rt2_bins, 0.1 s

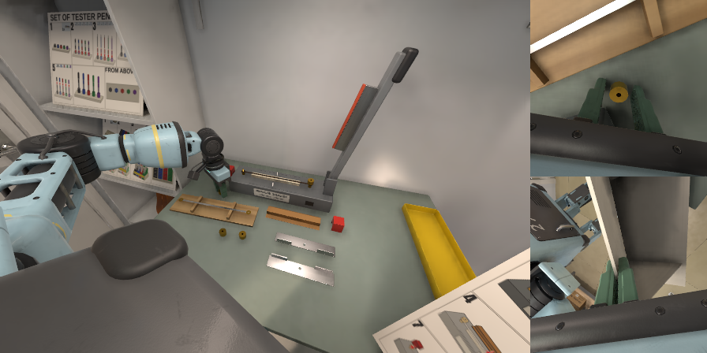R 352 -311 281, -41 28 -87, 72 -49 -50, 3. L 467 477 14, 2 -1 -100, 22 98 0, 33. Base. Head 37 39. Camera 174 51 483, 62 46 -63, 60 -80 0

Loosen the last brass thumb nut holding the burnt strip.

0 128 128 128 128 128 128 254 128 128 134 128 128 127 177 128 128 128 128 128
